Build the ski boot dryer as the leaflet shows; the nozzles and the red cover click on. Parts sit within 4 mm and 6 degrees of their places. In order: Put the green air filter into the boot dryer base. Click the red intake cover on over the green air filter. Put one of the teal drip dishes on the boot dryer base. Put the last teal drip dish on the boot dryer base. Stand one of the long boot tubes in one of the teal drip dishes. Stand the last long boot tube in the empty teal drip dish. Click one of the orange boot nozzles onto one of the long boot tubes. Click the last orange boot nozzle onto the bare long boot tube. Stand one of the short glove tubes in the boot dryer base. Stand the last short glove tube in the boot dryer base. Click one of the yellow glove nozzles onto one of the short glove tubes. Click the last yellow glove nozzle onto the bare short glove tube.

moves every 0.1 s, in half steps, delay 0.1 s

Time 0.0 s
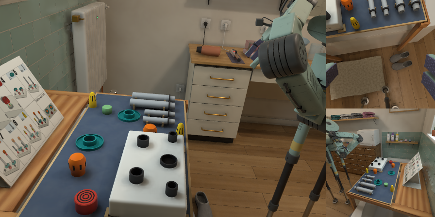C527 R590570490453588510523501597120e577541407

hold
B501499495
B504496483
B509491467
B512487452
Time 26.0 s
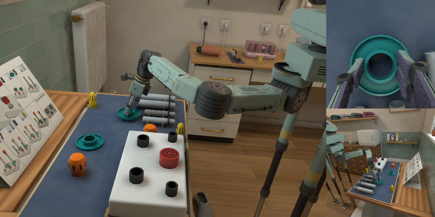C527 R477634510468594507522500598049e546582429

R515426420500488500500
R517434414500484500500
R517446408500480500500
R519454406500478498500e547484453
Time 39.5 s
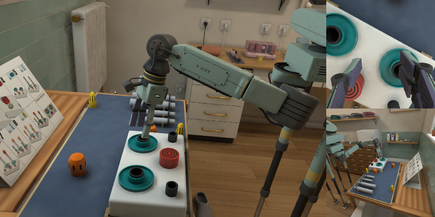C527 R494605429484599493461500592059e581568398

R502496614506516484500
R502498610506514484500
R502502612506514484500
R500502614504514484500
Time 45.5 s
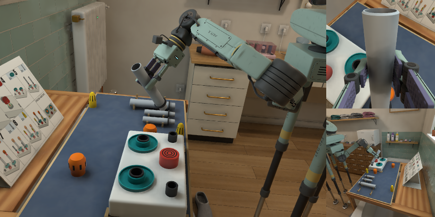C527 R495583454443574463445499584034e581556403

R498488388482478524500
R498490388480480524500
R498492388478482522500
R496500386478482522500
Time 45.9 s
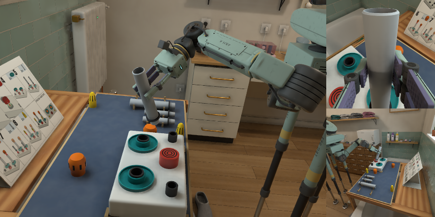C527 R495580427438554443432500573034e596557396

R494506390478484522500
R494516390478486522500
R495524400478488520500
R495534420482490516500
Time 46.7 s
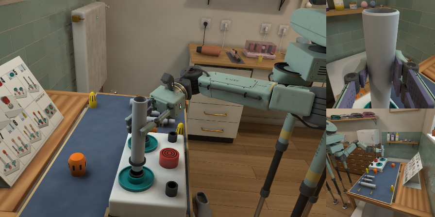C527 R493588393440524424421500562034e605565390

hold
R500502500
R500504500
R500506502
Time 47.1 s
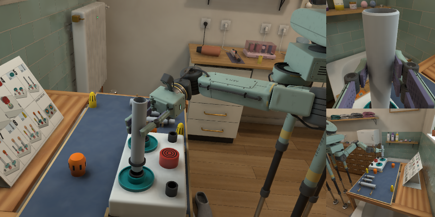C527 R493588393440524424421500562034e605565390

R500508502
R500510502
R500512500
R500512500
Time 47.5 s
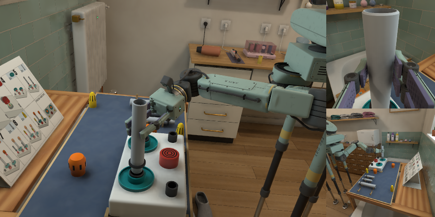C527 R493590394440524424421500562034e604566390

R500512500498500500500e500498500
R500512500
R500512500
R500512500
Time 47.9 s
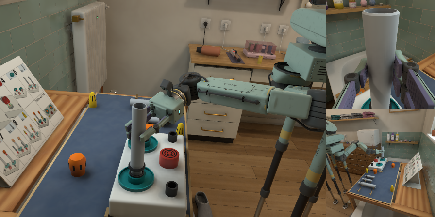C527 R493593394440524424421500562034e604567390

R500512500
R500510500
R500510500
R500510500
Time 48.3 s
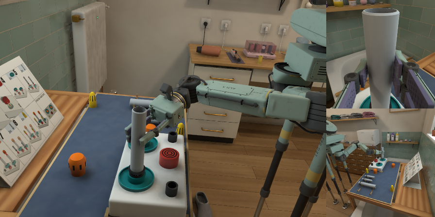C527 R493595394440524424421500562034e603568390

R500508500
hold
hold
hold
R502500500500500500520
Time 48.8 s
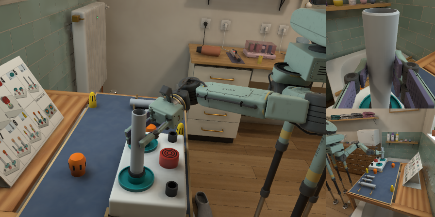C527 R493596394440524424421500562034e603568389

R502500502
hold
hold
hold
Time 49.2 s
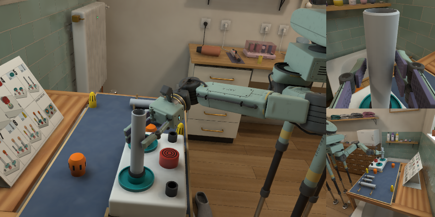C527 R493596394440524424421500562053e603568389

hold
hold
hold
R516492520
R531486544502502498500
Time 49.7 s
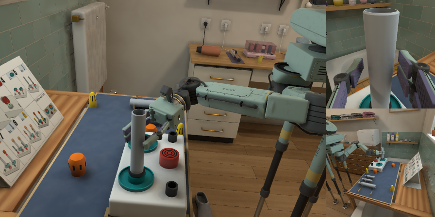C527 R493596394440524424421500562054e603568389

R533484566510506492500
R525484574518512484500e504480506
R515486574522516478500e502482506
R509490572524516476500e494488506
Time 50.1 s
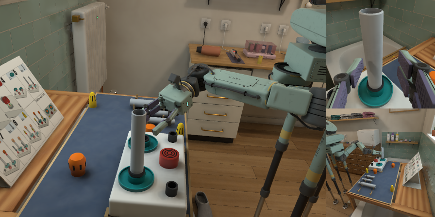C527 R500593408437535430426500567054e604566390

R503492572524516476500e484494506
R499492570524518476500e480494508
R499494576524518474500
R497496578522518474500
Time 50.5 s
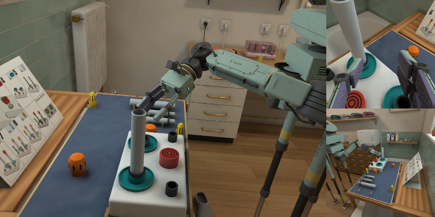C527 R500591425439559448436500576054e600563392

R495498584520518472500
R495500586520516472500
R495500590518516472500
R493502594518516472500
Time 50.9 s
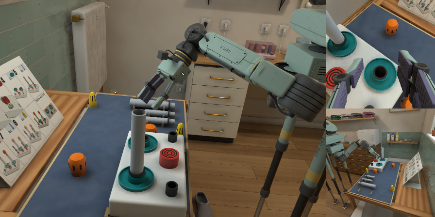C527 R499591444447577465446501584054e588561397

R493502600518518472500
R491504602516518470503
R491504602514516470500
R491506606514516470500
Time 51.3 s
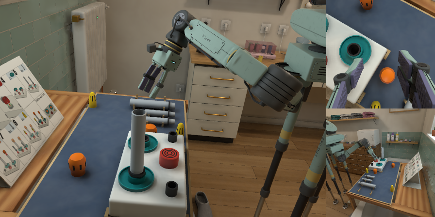C527 R498591465463591481457501590057e573560407

R491510604514516470500
R491512604514518470500e425514567
R493516602512518470500
R495522598510518470500
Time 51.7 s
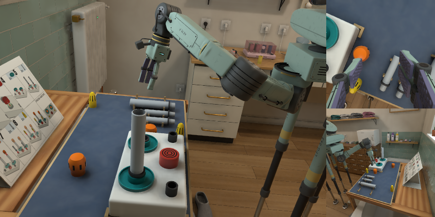C527 R496594488483598494469500595057e557561422

R495528596508518470500
R495534594508520468500
R495542590508520470500e453512581
R497550586506520470500e459516581
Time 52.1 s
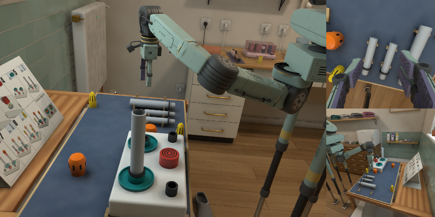C527 R495601508506600501482500598057e545565439

R501560582504520470500e463518583
R501570578504520472500e467526584
R501574572502520474500e473528584
R501576564502520474500e475532588
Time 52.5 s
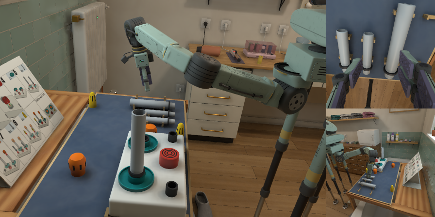C527 R495615524528596501497500600057e538570458

R499572550500516480500
R500558532500510488500
R500532514
hold
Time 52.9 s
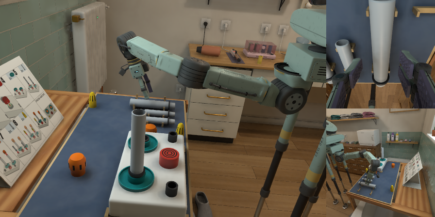C527 R495627532538592498506500600057e535576469

hold
R500498500
R500502500
R500518500
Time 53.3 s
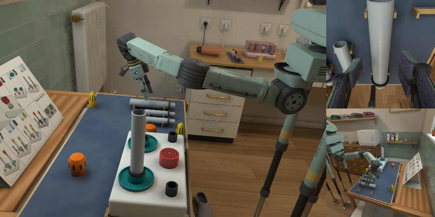C527 R495627532538593498506500600057e535577469

R500536498500500500497
R500546498
R500546500
R500540500
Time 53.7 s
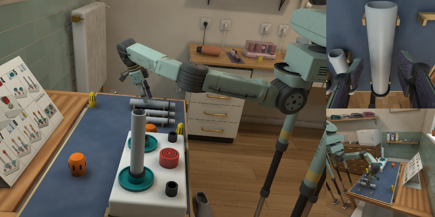C527 R495634532538593498506500600054e534580468

R500528500500500500476
R500516500
R500506500
hold
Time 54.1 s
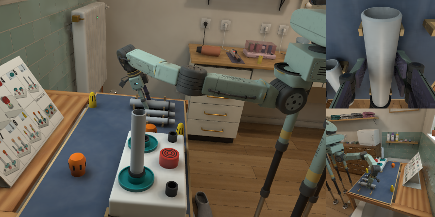C527 R495640532538593498506500600040e534583468

R500500500
hold
hold
R500472498500500502494
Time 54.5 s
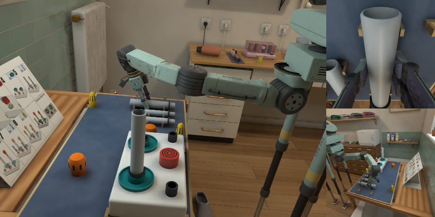C527 R495640532538593498506500600034e534583468

R500442492500500506500
R500418472500496518500
R501412452502492528500
R499410440502490534500
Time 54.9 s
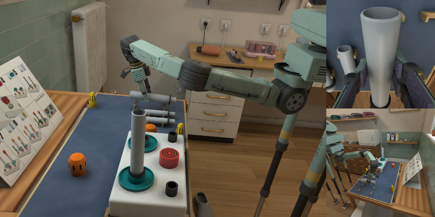C527 R495625527526597499503500600034e537572458

R499418438499488536500
R499426438499488536500
R501428432499490536500e549456419
R501432424498490534500e549474419
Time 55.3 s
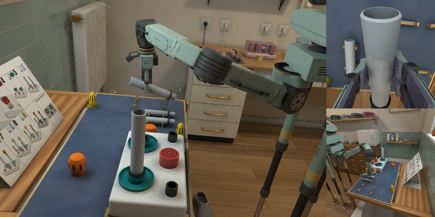C527 R495610515502600500496500600034e544561444

R501440420496488534500e545492423
R501442418495486536500e547498425
R501444414495486536500
R501448410494488534500e565484431
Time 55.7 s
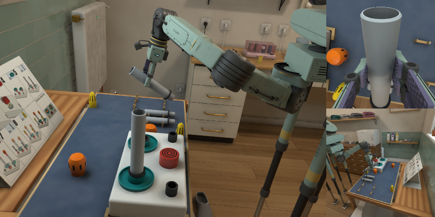C527 R495596495472596496486499599034e558557423

R503452408494488534500e557508433
R503456408494486534500e557516435
R501460408492486534500e563506441
R501464408490488534500
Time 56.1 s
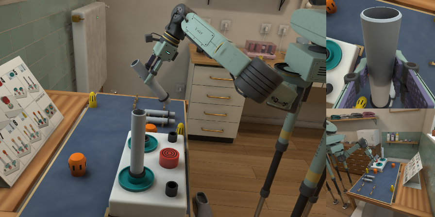C527 R496586476449585488476499597034e572559409

R503466410489488536500
R503472412489486536500
R501480416488488534500
R499492418488488534500
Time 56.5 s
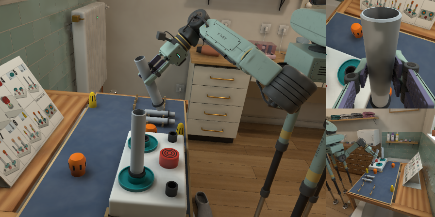C527 R496580457431568477468500595034e587560398

R497500420488488534500
R497510426486490534500
R497520432486490534500
R499534448490492526500
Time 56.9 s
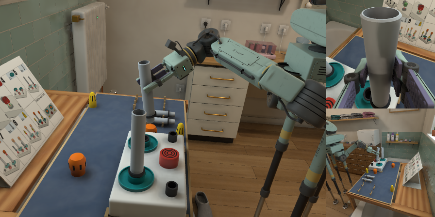C527 R495582441418546465461500592034e600566391

R501538464492494518500
R500524482
hold
R500500500500500500500
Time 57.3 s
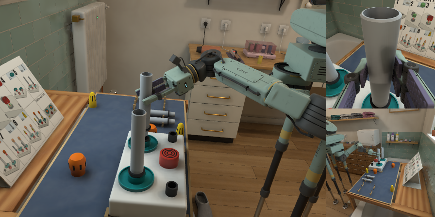C527 R496587436416538461458500591034e603571389

hold
hold
hold
R500504500
R500508500502500500500
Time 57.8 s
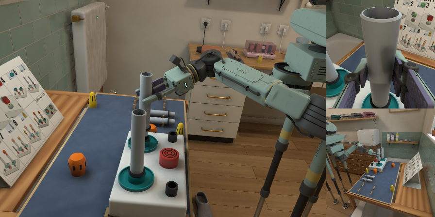C527 R495587436416538461458500591034e603571389

R500512500
R500512500
R500512500
R500512500
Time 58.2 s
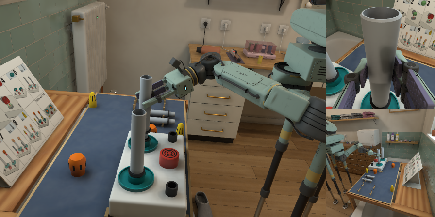C527 R495590436416538462458499591034e603573388

R502512500
R502510500
R500512500
R500512500
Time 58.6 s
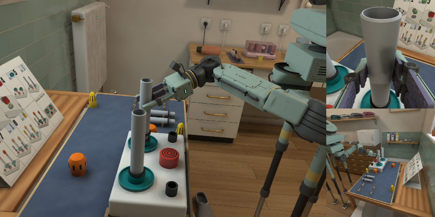C527 R496593436416538462458499591034e602574388

R500510500
R500510500
R500512500
R500512500
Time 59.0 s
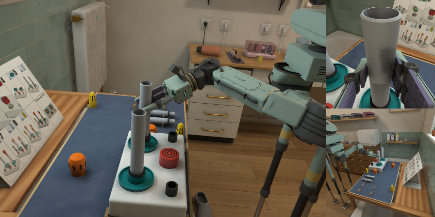C527 R496595436416538462458499591034e602576388

R500508500
hold
hold
R502498502500500500520
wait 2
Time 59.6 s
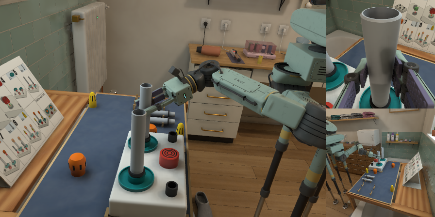C527 R496596436416538461458499591034e602576388

hold
hold
hold
hold
hold
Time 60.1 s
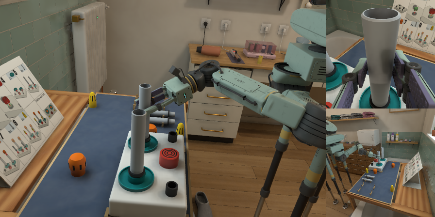C527 R496596436416538462458499591046e602576388

hold
hold
hold
hold
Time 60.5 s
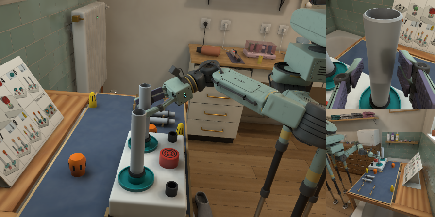C527 R496596436416538462458499591054e602576388

hold
hold
hold
hold
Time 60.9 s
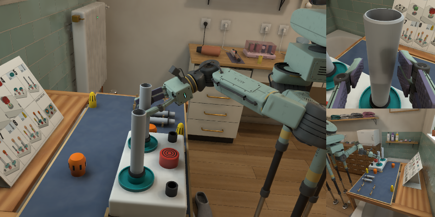C527 R496596436416538462458499591054e602576388

hold
hold
hold
hold
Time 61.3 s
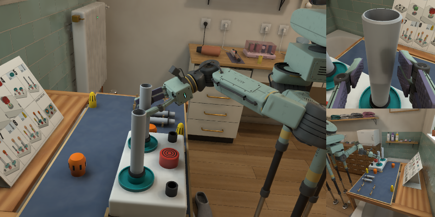C527 R496596436416538462458499591054e602576388

R524490510
R546474521
R548442521500502500500e526466502
R536414513500506498500e534458504
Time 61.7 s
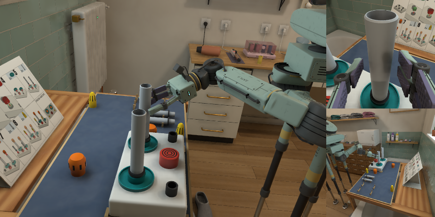C527 R502592439416538462459499591054e605573388

R524396506500508498500
R514390502500508498503
R500390498502510496500
R488398492502512494508
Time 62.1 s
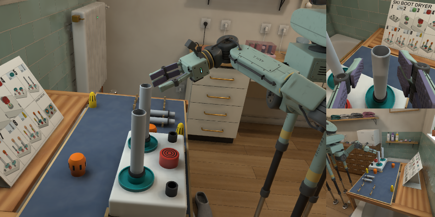C527 R506570440414539467464500593057e610565389

R464424477504514486500
R438456465508514476506
R419498457508514470500
R415534457506512470503
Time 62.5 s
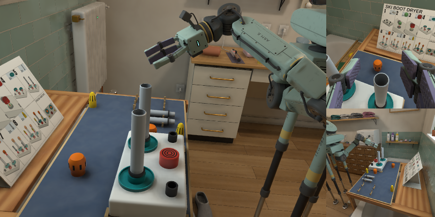C527 R497556435418552478473499596066e604562391

R415556457506510472500
R421566461506508474503
R423572463504508474500
R424576465504508476503
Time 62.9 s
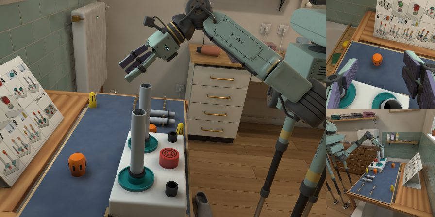C527 R481566427428568486480499598072e594565393

R426582467502508478500
R428586471502508480500
R432590475500510484500
R436594479500510488500
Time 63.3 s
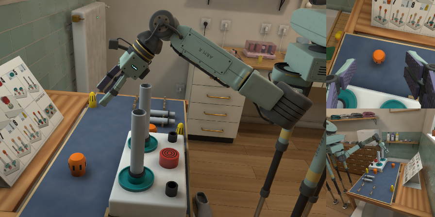C527 R464584420441580493488499599075e578572399

R442596485498508494500
R446602489498508496500
R450604493498508498500
R456600493500508498500
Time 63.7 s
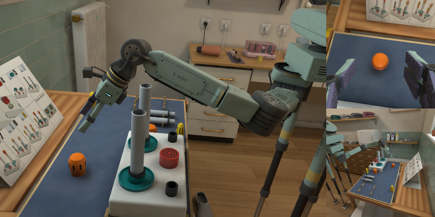C527 R453601417445583497494500600075e571578402

R470586496500506498500
R482568498
R492536500
R498512500
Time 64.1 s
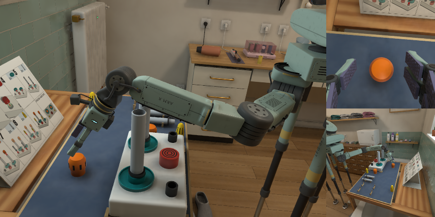C527 R446620416446584499498500600075e566587404

hold
hold
R500524502
R500548502500500500497
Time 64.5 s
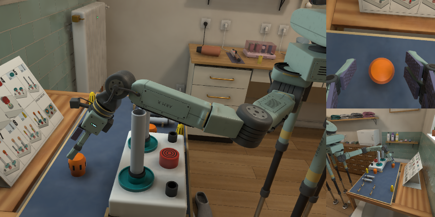C527 R446622416446584499498500600075e566589403

R500566502
R500564500500500500497
R500554500
R500536500500500500470
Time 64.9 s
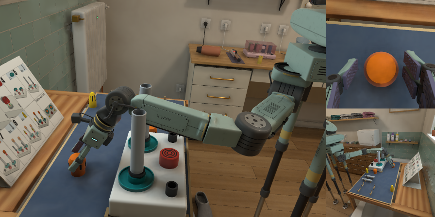C527 R445636416446584499498500600070e567595403

R500520500
R500510500
hold
hold
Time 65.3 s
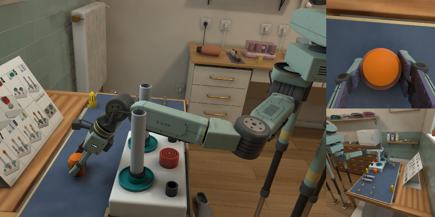C527 R446638416446584499498500600051e567597403

R500472500
R500442500
R502412500500498500500
R504398498498496500500
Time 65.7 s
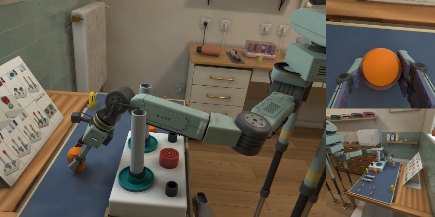C527 R446628416446584499497500600050e567591403

R508390500500494500500
R512390502500494500500
R522394506500494500500
R532396512500494500500e510450502
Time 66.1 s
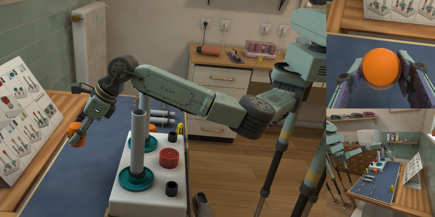C527 R448605417446584496493500600050e567579404

R544402517500494500500
R554406523500494500500
R560414527500492498500
R566416531500492498500
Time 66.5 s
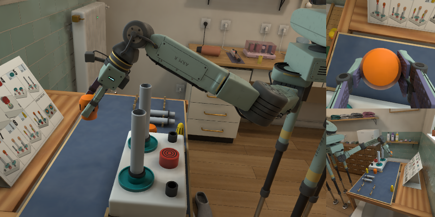C527 R458587420446584494489500599050e571571404

R570420531500494498500
R574424531500494500500
R576432533502492500500
R582438535502492498500
